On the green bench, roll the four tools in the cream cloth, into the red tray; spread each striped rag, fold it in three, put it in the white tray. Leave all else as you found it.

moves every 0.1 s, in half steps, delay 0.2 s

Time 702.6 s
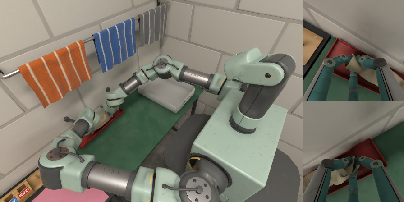C545 R430687415462584539590544493003t500490643i506503642m490505643e515607409 L401687378453584528473456585005t500511644i508496642m491494643e437610296

hold
L504496500500500500500
L504494500
R504496500500500500500
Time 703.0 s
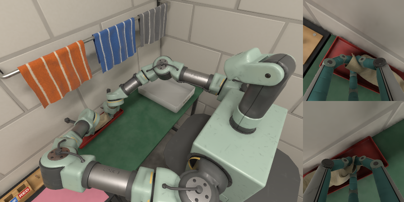C545 R431688414463585538590543492003t500490643i506503642m490505643e515608410 L402689378454584528472456586005t500511644i508496642m491494643e437610297

hold
hold
R504494500
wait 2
R504492500 L505492498
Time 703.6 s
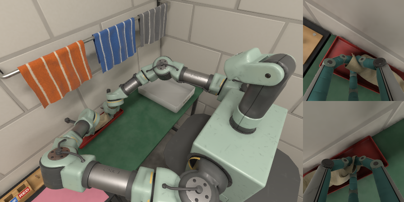C545 R431688414463585538590543492003t500490643i506503642m490505643e515608409 L402689378454584528472457586005t500511644i508496642m491494643e437610297

hold
hold
hold
hold
R505496498 L504496500
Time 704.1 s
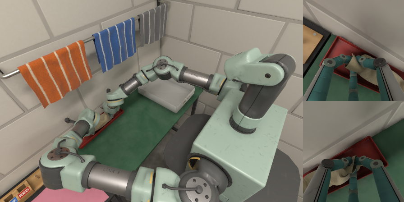C545 R431688414463585538590543492003t500490643i506503642m490505643e515608409 L402688378454584528472457586005t500511644i508496642m491494643e437610297

R505498498500500500500 L504496500500500500500e502502512
R505500498498500499500 L504498500e502502512
R505502498 L507498499499500497500e502504512
R505502498498500499500 L507502499e502506512
R506504496499500497500 L508504497497500497500
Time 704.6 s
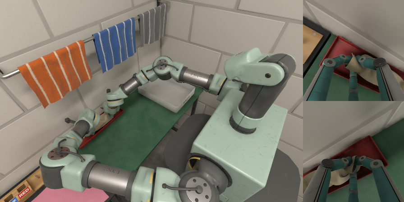C545 R431689414463585538590542492003t500490643i506503642m490505643e515608409 L402689378454584527472457586005t500511644i508496642m491494643e437610297

R506502496 L507502499
R506504496497500497500 L507502499499500497500
R508506497 L507504499499500497500
R508506497 L507502499497500497500
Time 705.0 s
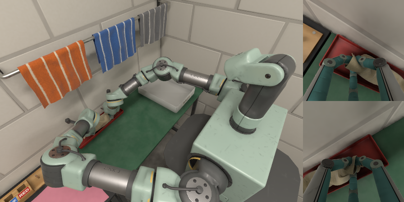C545 R431690414464586537591541492003t500490643i506503642m490505643e514609409 L402690377455586526471459586005t500511644i508496642m491494643e437610298

R506504496498500499500 L507502499
R504494500500500500500 L503494499500500500500
R502492501
hold
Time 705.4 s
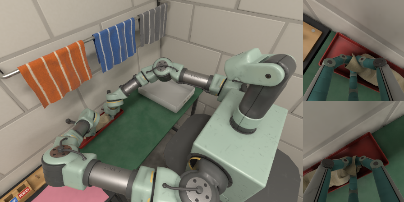C545 R432691413465587536591540491003t500490643i506503642m490505643e514610409 L403691377457587525470460587005t500511644i508496642m491494643e437610299

hold
L504494500
hold
hold
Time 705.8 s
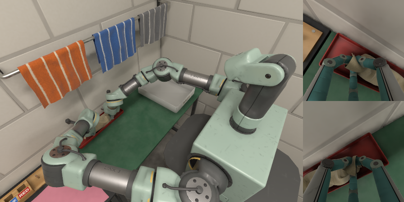C545 R431690413466587536591540491003t500490643i506503642m490505643e514609409 L403691377457586525470460587005t500511644i508496642m491494643e437610298

R504496502498500499500 L503496499498500499500
R506498502
R507498503 L502498496499500497500
R509500504499500497500 L502498496499500497500
R508500506497498497500 L500500494497500497500
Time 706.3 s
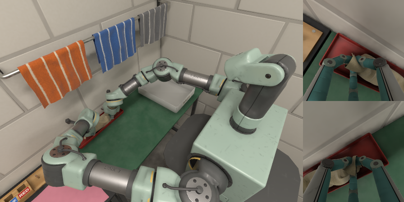C545 R431690414466587536591540491003t500490643i506503642m490505643e514609409 L403691377457587525470461587005t500511644i508496642m491494643e437610299

R508502506 L500500494
hold
R507500503498500499500 L502498496498500499500
hold
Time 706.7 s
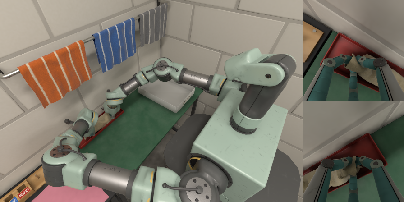C545 R432691415467588534592538491003t500490643i506503642m490505643e515610410 L402691376459588524470462587005t500511644i508496642m491495643e437610298

hold
L503496499
hold
hold
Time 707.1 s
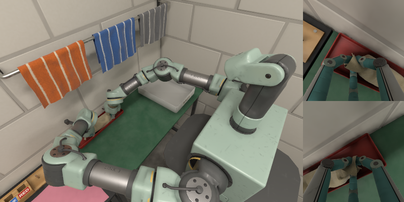C545 R432691415467588534592537491003t500490643i506503642m490505643e515610410 L402692376459588523469463588005t500511644i508496642m491495643e437610299

R504498500t500523485i474485476m530484474 L504498500t500477485i472516476m528517476
Rt500514491i483491487m521489485 Lt500485492i481510487m519511487
Rt500499500i500501500m504499498 Lt500500499i498501499m503502499
Rt500491503i511507504m493505503 Lt500508503i508495504m492496504
Rt500490503i512508504m492506503 L503496499t500509503i510494504m491495504
Rt500490503i512508504m491506503 Lt500508502i510493504m490494503
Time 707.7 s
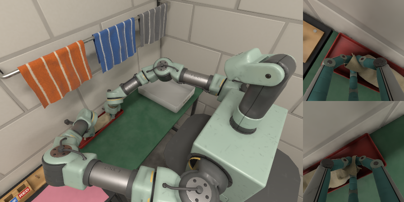C545 R432692415467588534592537491007t500487644i508504643m489506644e515610410 L402692376459588523469463588009t500514645i510495643m490494644e437611299

Rt500493501i508505502m493504501 Lt500508501i507495501m493496501
Rt500497501i504502501 Lt500503500
Rt500499500i501501500
hold
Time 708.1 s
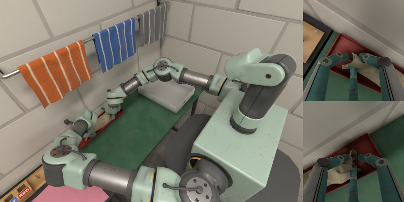C545 R432692415467588534592537491029t500477647i520511647m482510646e515610410 L402692376459588523469463588029t500524647i519489646m482490646e437610299

Rt500502500i499499500m499501501 Lt500498499i499501500m500499500
R504496500t500501500 L503496497t500495498i494503498m504502498
R506494500502502501500t500498500i502501500m496503501 L502494496t500494498i494504498m505503498
R507490503m495503501 L499492493501500503500t500498499i497502499m502501499
R508488506t500495500i504503500m493505501 L497488492t500505501i505497501m494496502
R511486509i504502500m493505501 L496486490t500509501i509495502m491494502
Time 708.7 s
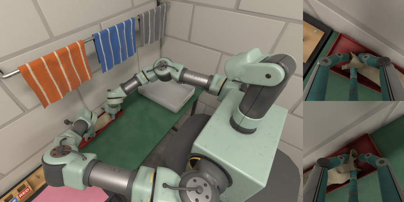C545 R433691415468588534592538491030t500477647i520511647m480511646e515610410 L402692376459588523469463588020t500519645i516491645m485492644e437610298

R513484510t500495500i504503500m492505500 L496482490t500508501m491495502
R513484510t500496500i504502500m492505500 L496482490t500507501i508496501m492495501
R512484512t500495500i504502500 L496482490t500505500i505497500
R512484512t500495500i504502500m498501500 L494484489t500506500i506497500m494497500
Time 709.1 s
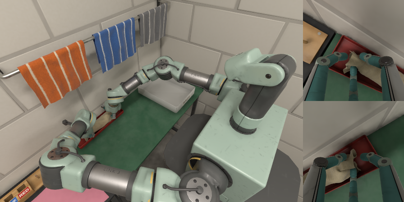C545 R434689416468588535592538490043t500471647i524514647m473516647e516608412 L400690374458588524470462587038t500527646i523487646m477487646e437609296

R514484513t500496500i504502500 L495484487t500505500i504497500m496498500
R513484510i503502500 L497484488i503498500m497498500
R514484508 L498484488
R512482507 L498484490m499499500
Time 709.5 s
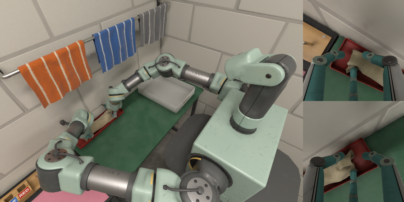C545 R435687418468588535592538491053t500466647i529517647m469518647e518606414 L399687372458588524470462587051t500534646i529483647m471483647e437608294

R511482505 L499484491
R511484505 L499482491
R512484503 L501482492
R512482503 L503480493
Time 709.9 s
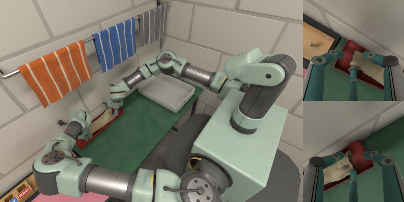C545 R437685419468588535592538491054t500465647i530517647m469517647e519603416 L398685370458588523470462587053t500535647i530483646m470482647e436606292

R513482501 L506482492
R513482501 L506482492
R514484497 L507482490
R514482497 L507480490
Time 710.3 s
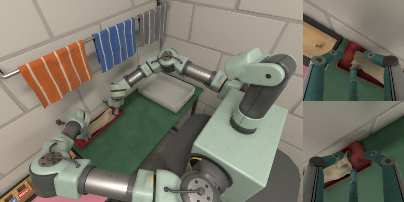C545 R438682420467588535592538491054t500465647i530517647m469517647e520601417 L398683369458588524470462587053t500535647i530483646m470482647e436605290

R514482497 L508480490
R514480497 L508480490
R515482495 L510482491
R513482495 L510482491
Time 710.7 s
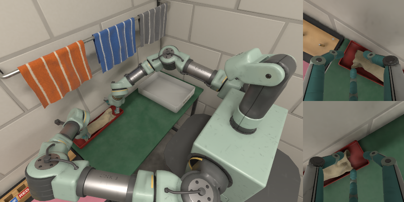C545 R440680419467588535592538491054t500465647i530517647m469517647e522598418 L399680367458588524470462587053t500535647i530483646m470482647e436603288

R511484494 L510484491
R509486495 L509486493
R509490495 L509488495
hold
